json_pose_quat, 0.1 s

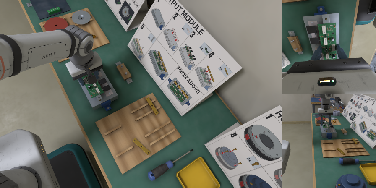R 455 223 927, 0 0 -100, -100 0 0, 49. Camera 389 -139 1581, 29 29 -91, 85 -51 11
{"arm": {"position": [0.455, 0.223, 0.927], "rotation": [0.001, -0.708, 0.706, -0.001], "gripper": 0.049}}

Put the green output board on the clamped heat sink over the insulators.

{"arm": {"position": [0.454, 0.224, 0.917], "gripper": 0.039}}
